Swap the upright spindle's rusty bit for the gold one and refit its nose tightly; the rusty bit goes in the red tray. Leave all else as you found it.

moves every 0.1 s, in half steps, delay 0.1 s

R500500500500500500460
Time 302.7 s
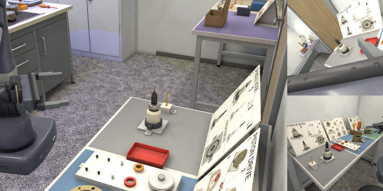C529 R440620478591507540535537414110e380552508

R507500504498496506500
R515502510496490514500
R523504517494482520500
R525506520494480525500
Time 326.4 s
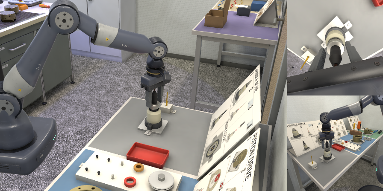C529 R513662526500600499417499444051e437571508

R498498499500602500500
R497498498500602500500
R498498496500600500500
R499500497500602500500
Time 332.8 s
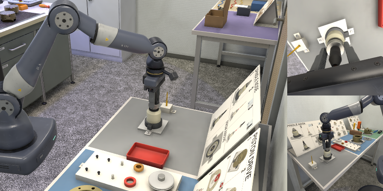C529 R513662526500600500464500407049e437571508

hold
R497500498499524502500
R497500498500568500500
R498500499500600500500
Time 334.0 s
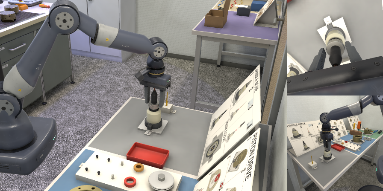C529 R513662526499600500425500566051e437571508

R498500499500608500500
R498498499500608500500
R497498498500610500500
R497498498500610500500
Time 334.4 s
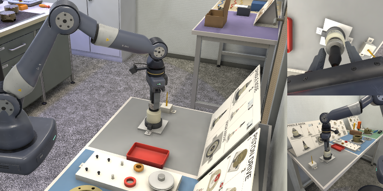C529 R513662526499600500488500599051e437571508

R498498499500608500500
R498498499500608500500
R498500499500610500500
R498500499500608500500
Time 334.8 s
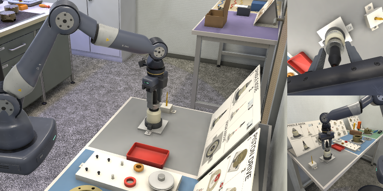C529 R513662526499600500573501568051e437571508

R498498499498608499500
R497498498498610499500
R497498498500608500500
R498500499501610498500
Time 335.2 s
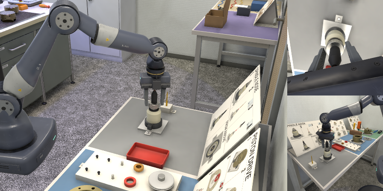C529 R512662526499600499600501492051e437571508

R498500499501610498500
R498498499500608500500
R499498497500610500500
R498498499500584500500
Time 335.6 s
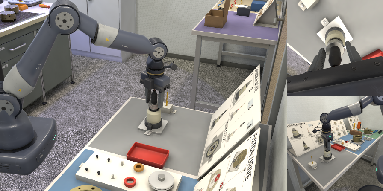C529 R513663526499600500568500427051e437571508

R498498499500538500500
hold
hold
R497498498500500500479
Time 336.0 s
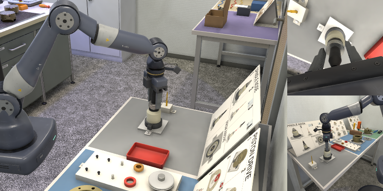C529 R513663526499600500546500411051e437571508

hold
R498498499
hold
R499498497500474500500
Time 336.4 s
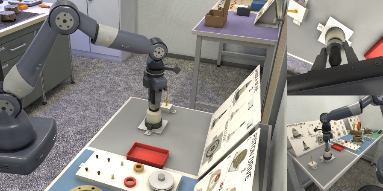C529 R512663526499600500545500411042e437571508

R499498497500430500500
R498498499500400500500
R498496499501392498500
R498496499501392498500
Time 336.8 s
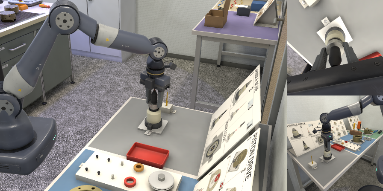C529 R512662526499600499586500449042e437571508

R499496497500392500500
R499494497500390500500
R499494497500392500500
R499494497500390500500
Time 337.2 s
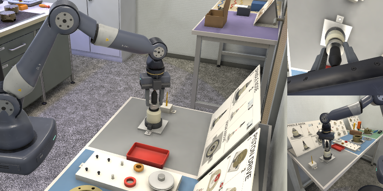C529 R512662526499600499593501538042e437571508

R499494497500390500500
R498492499500392500500
R498492499500390500500
R499492497502388501500
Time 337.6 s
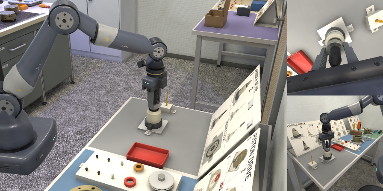C529 R512662526500600499534501594042e437571508

R499492497502390501500
R499492497500392500500
R499490497501392498500
R498490499501392498500
